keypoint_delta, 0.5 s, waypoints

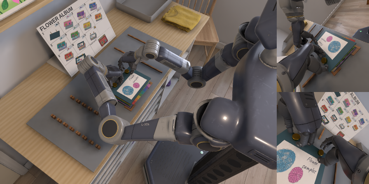R 2 858 716, 0 100 0, -85 0 52, 35, tips 14 22 125, 24 72 125, 7 72 125, -10 41 63, -22 40 57. L -58 859 620, 0 100 0, -76 0 -65, 34, tips 15 -22 124, 24 -71 125, 6 -71 125, -10 -40 64, -22 -40 57. Base. Camera 941, 6 83 56, 100 -7 0

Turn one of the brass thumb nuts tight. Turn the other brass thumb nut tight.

R500499501503501527495501471t500499500i500500499m500500500r500500504l500500503 L500500500503501503496501497t500500500i500499500m500500500r500500501l500500502 B500500500
